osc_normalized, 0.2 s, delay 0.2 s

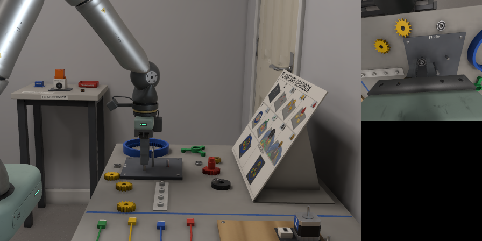R 407 207 45, 0 0 -100, 0 100 0, 21. Base. Camera 480 -973 422, 2 97 -22, 100 -1 2

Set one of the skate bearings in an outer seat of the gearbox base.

[0.000, 0.003, -0.051, 0.000, 0.000, 0.000, 1.00, 0.000, 0.000, 0.000]
